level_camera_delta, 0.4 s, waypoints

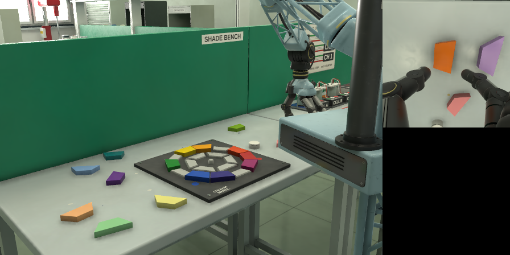R 424 447 1552, 1 100 -3, 62 -3 -78, 56, tips 0 -41 176, 30 125 157, 0 39 178, -30 125 157. Base. Camera 496, -1 29 96, 100 3 0

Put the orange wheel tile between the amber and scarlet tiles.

R514506512501509500499t500499501i500501500m500500500r500501500 B500500500
